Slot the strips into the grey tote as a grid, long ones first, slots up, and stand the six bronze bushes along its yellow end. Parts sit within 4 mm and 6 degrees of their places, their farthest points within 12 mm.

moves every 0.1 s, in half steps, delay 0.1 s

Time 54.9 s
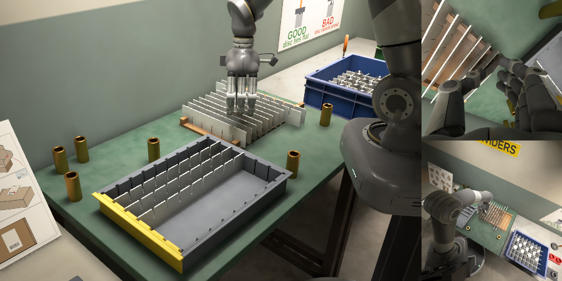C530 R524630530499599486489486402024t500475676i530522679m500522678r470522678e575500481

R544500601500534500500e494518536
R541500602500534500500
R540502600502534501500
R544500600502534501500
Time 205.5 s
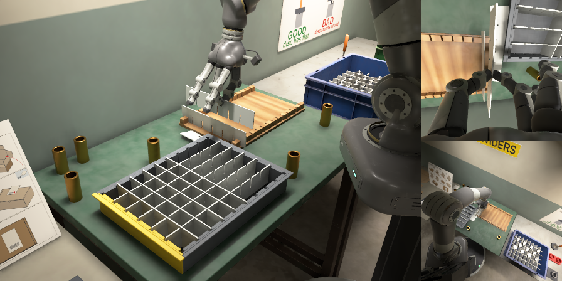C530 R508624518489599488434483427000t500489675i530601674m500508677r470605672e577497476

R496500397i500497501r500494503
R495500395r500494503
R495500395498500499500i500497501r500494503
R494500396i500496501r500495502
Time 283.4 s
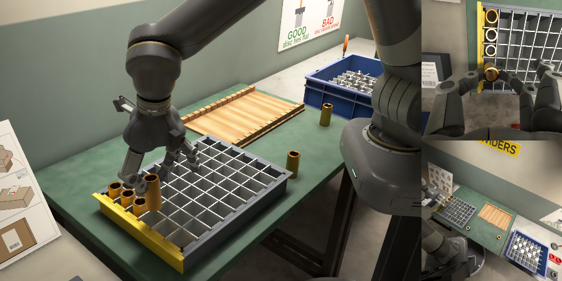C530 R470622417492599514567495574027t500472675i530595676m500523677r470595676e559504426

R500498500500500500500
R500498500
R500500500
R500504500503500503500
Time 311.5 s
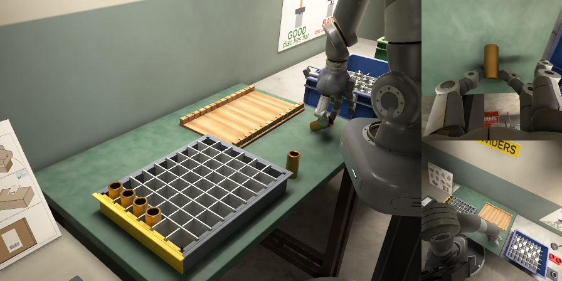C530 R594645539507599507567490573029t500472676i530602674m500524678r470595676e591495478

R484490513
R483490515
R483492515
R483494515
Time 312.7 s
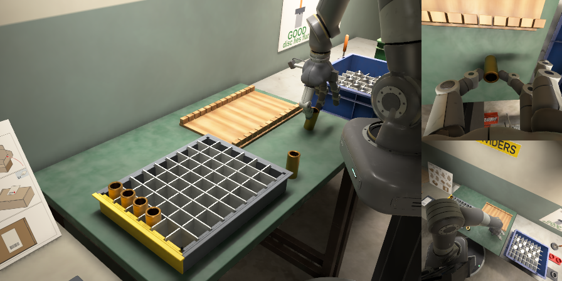C530 R584643547507599508567490573029t500472675i530602674m500523678r470595676e586497481

hold
R501500498t500516495i500507495m500477491r500502499
R501494498t500523492m500466485
R501484498t500524491i500506496m500466484r500501500
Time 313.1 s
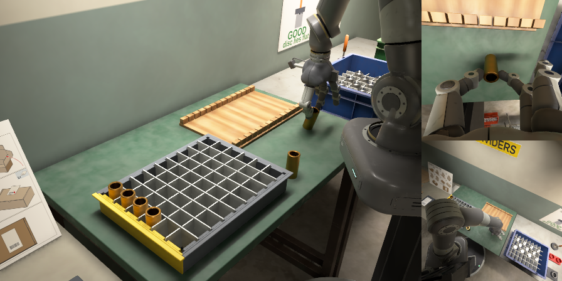C530 R584643547507599507567490573028t500472675i530603674m500523678r470596675e587496481

R500468500m500465484r500499501
R500446500
R499428497
R492418488
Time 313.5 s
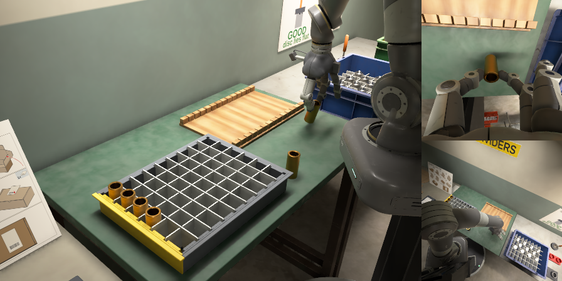C530 R584632547507599508567490573027t500473675i530604673m500523678r470595676e591493473

R480422475
R463442453497500497500
R445466433
R434484422497500497500
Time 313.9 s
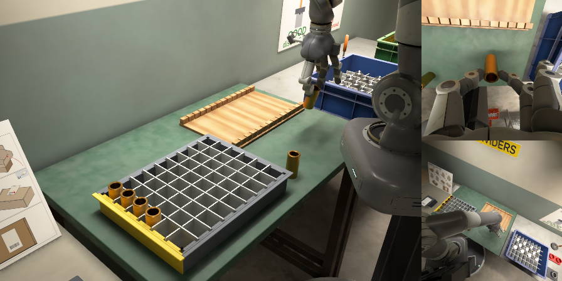C530 R576619537508599507567490573027t500473675i530604673m500523678r470595676e599490460

R435494416494500498500
R435498416494500498500
R434500418494500498500
R432500417
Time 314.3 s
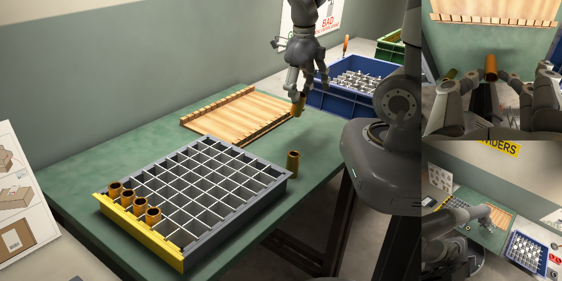C530 R562619519510599504567490573027t500473675i530604673m500523678r470595676e602489454

R433498415496500499500
R435498416494500498500
R434500418
R432500417494500500500
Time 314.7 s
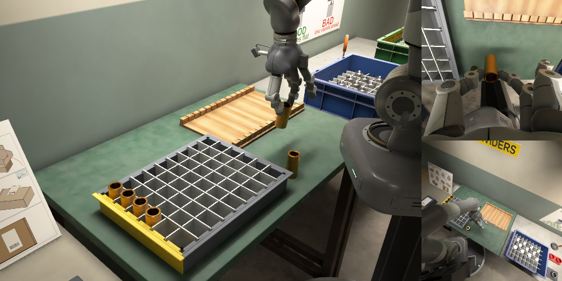C530 R547619501512599502567490574027t500473675i530604673m500523678r470595676e601489452

R433498415494500500500
R432498417494500498500
R432500417
R432500417496500500500
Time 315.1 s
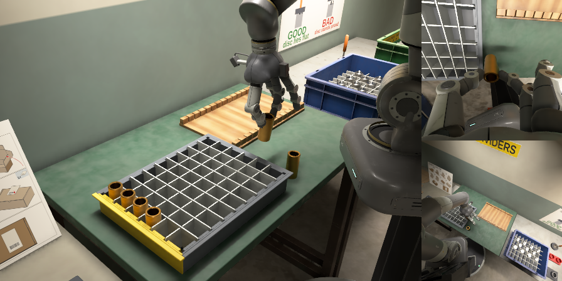C530 R533619482514599500567491574027t500473675i530604673m500523678r470595676e595490453

R435498416494500500500
R432498417
R432500417494502498500
R434500418
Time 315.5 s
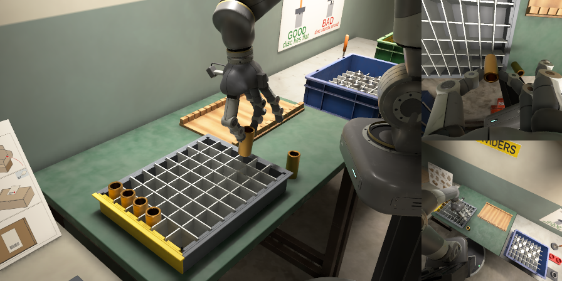C530 R518619464516599497567492574027t500473675i530604673m500523678r470595676e585491453

R434498418496500499500
R434498418496500500500e444516506
R434498418494500500500e442518505
R433498419
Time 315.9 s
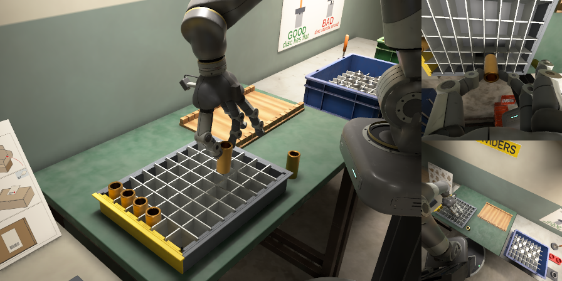C530 R503619446517598494567492574027t500473675i530604673m500523678r470595676e573494454

R432498417496500499500
R435500416494500498500
R436500418
R437498421496500500500
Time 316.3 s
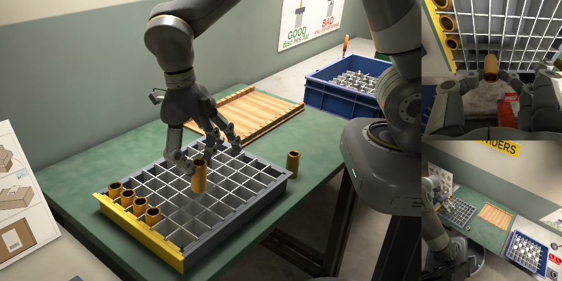C530 R489619427519598492567493574027t500473675i530604673m500523678r470595676e559501451

R440498424496500500500
R450504437496500499500
R461508452
R476512473497500501500
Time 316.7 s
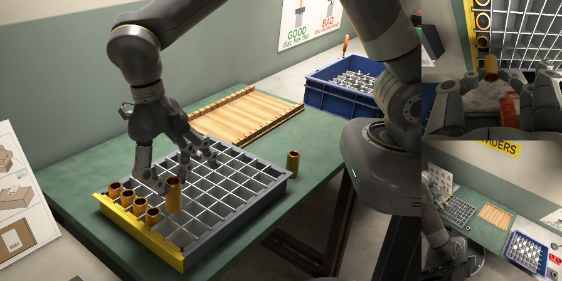C530 R477620413521597490567493574027t500473675i530604673m500523678r470595676e547508446

R489514489
R498508499
hold
hold
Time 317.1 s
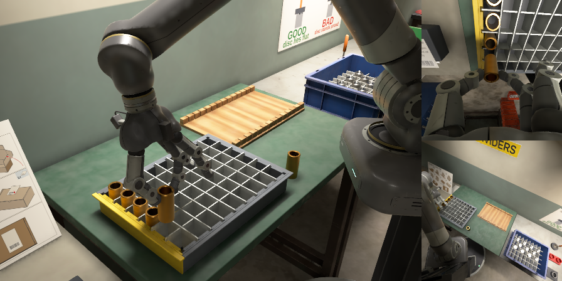C530 R476622411520597489567494574027t500473675i530604673m500523678r470595676e545509446

hold
R500508500
R500518500
R501528498498500499500
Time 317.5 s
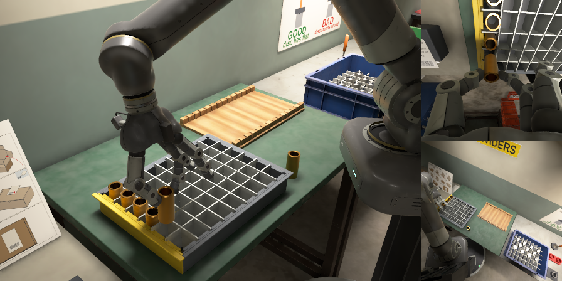C530 R476624411520597489567494574027t500473675i530604673m500523678r470595676e545510446

R500532500
R499538502e484514509
R500540500
R500542500
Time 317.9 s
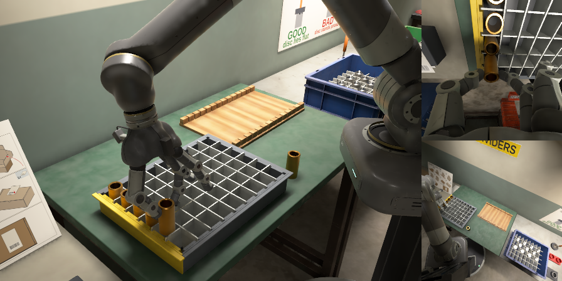C530 R476633411520597488567495574027t500473675i530604673m500523678r470595676e541513447

R501540498
R501532498
R500522500
R500514500
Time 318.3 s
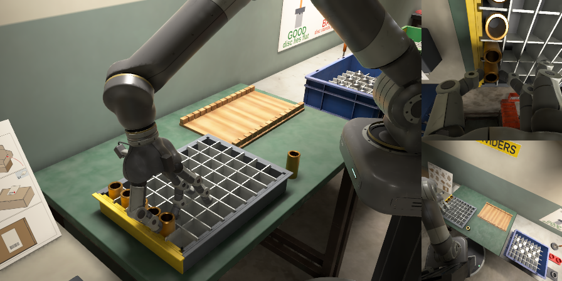C530 R476641411520597489567495574027t500473675i530604673m500523678r470595676e538516446

R500510500
hold
hold
Rt500519493i500504498m500472489
Rt500507498i500501499m500489497
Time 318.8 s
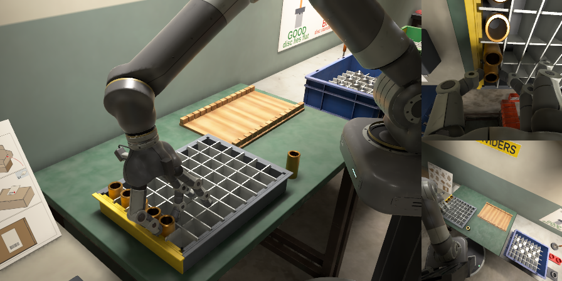C530 R476641411520597489567495574027t500473675i530604673m500523677r470595676e537516446

Rt500499500i500499500m500501500
R502500501t500498500i500499501m500502500
R501490503t500497500i500496502m500503500
R503474503t500497499m500504500
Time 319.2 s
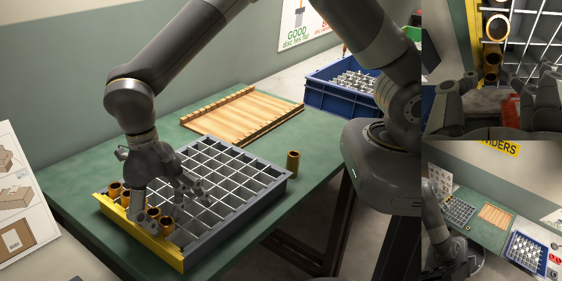C530 R476641411520597489567495574032t500470676i530604673m500525678r470595676e538516446

R512450509498498499500t500490500i500510494m500511500r500513493
R524438520498496499500t500492500i500516489r500520489
R548452543499490497500r500522486
R567472559498484495500t500498500i500506496r500516489
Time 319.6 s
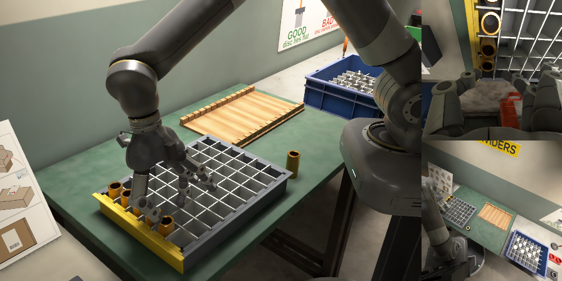C530 R480631414521597488565495576049t500463676i530612668m500535678r470610669e546509449

R577488567497482492500i500513489r500511491
R580496571497482492500i500512490
R579500572499480491500i500508493r500504497
R581500573499480491500i500504497e542478525
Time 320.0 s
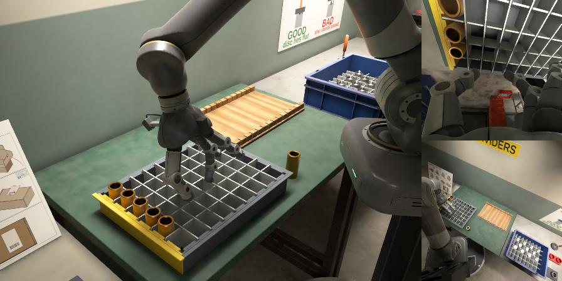C530 R497628429526596489554495584052t500462676i530622659m500537678r470623658e557502454

R581502571499480491500
R581502573499480491500
R580500571499482491500
R580500571501482492500
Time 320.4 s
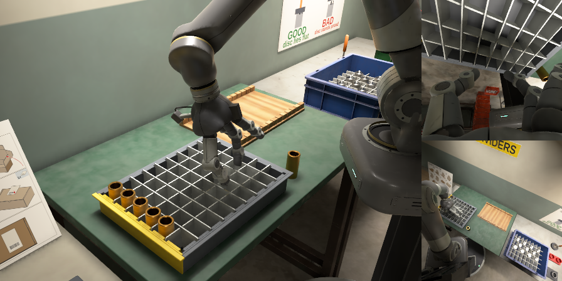C530 R515628445533594492541493591052t500462676i530623658m500537678r470625657e567497457

R581500571501480492500i500502498
R581500571501480492500
R580500571501480492500
R580500571501482492500
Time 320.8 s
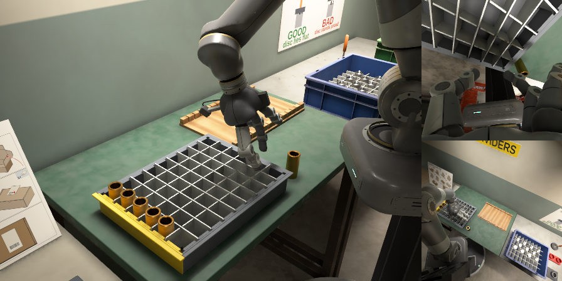C530 R533628460538593497527492596052t500462676i530623659m500537678r470625657e577493458

R578502570501482492500
R575504566501482492500
R563508558500484494500
R547512545502488494500
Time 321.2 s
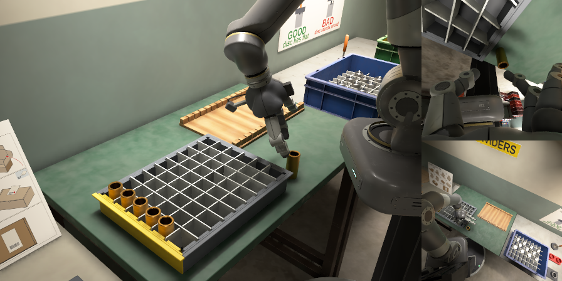C530 R550629475542591502513492599052t500462676i530623659m500537678r470625657e584492457

R530514527
R514514514503496499500
R505508504
hold
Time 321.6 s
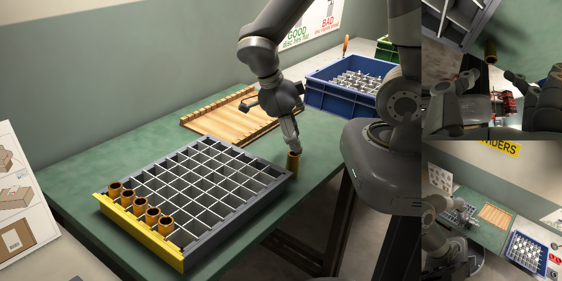C530 R556632480544590505509491599052t500462676i530623659m500537678r470625657e583492458

hold
R496520500501500498500t500505500i500502498m500496500
R493538501
R493546501m500496500
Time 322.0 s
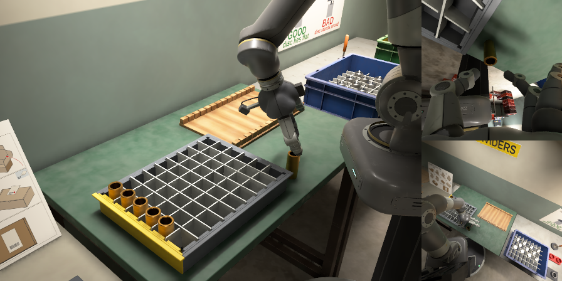C530 R555635480544589505508490599049t500463676i530623659m500535678r470625657e579493461

R497544501t500505500m500496500
R500532500t500505500m500496500
R500520500m500496500
R500510500t500504500m500496500
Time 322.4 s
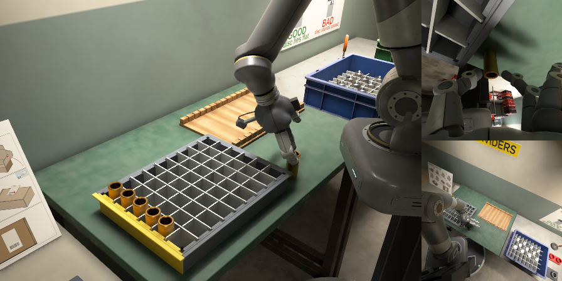C530 R554643480545589505508490599038t500469676i530622659m500530678r470625657e571496464

Rt500504500m500496500
Rt500501500m500496500
Rt500499500m500496500
Rm500500501
